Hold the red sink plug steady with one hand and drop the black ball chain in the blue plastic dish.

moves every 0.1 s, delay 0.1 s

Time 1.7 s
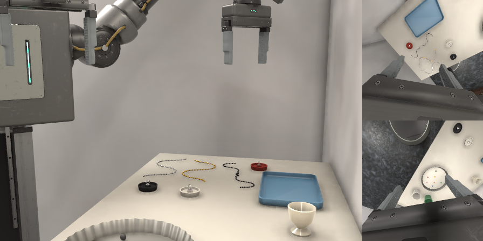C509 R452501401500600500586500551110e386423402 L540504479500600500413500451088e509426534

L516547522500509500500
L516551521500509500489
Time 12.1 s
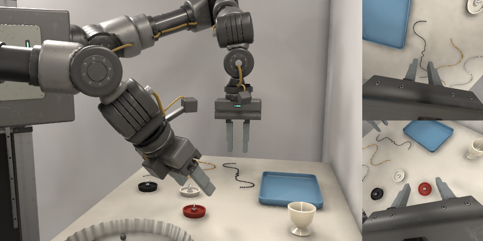C509 R509559424551574544566500425065e411497388 L536557484500600500402500521026e530463539

R499504500 L500505500
R499509500 L500511501
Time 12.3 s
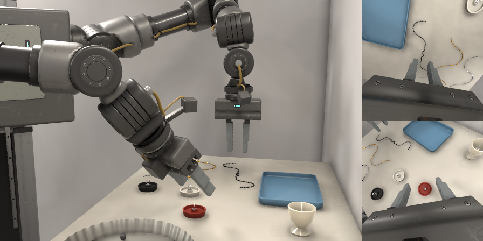C509 R509559424551574544566500425065e411497388 L536557484500600500402500521026e530463539

R499515500 L500519502
R499518500 L501524502
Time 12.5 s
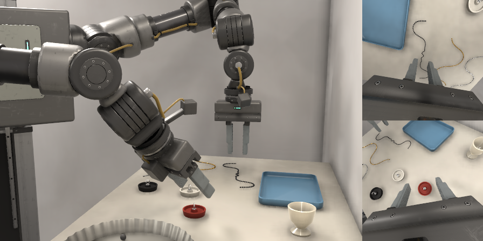C509 R509561424551574544566500425065e411499388 L536560484500600500402500521026e531465539

R499518501 L501523501
R500516501 L500520501
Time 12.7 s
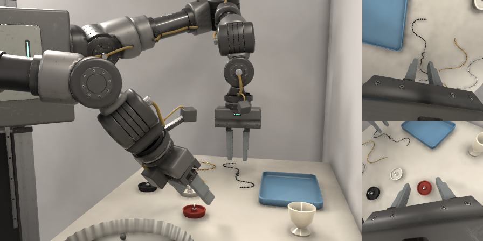C509 R508565424551574544566500425065e411502388 L536565485500600500402500521026e532467538

R500512500 L499514500
R499508500 L500510500
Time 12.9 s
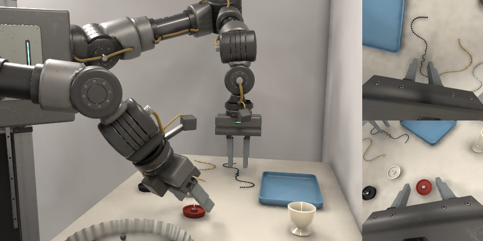C509 R509568424551574544566500425065e412503389 L536569485500600500402500521026e533469537

R499504500 L500505499
hold
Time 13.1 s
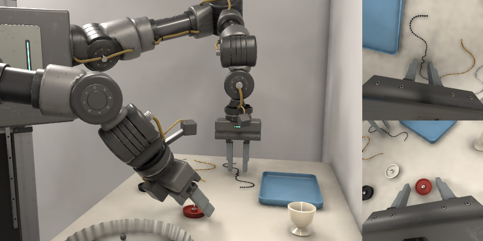C509 R508570425551574544566500425065e412504389 L536571485500600500402500521026e533469536

hold
R500500500500500500475
